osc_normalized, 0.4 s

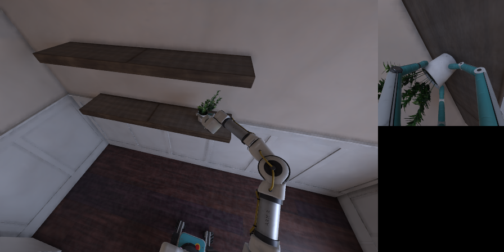R 840 123 1168, 78 30 -55, -56 73 -39, 73, tips 0 -46 203, 26 14 199, -44 28 203. Base. Camera 94 20 1864, 65 20 -73, 29 -96 0

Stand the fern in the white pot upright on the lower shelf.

[0.004, 0.003, 0.015, 0.000, 0.000, 0.000, 0.19, 0.000, -0.075, 0.005, 0.000, 0.000, 0.000, -0.078, 0.087, 0.006, 0.000, 0.000, 0.000]
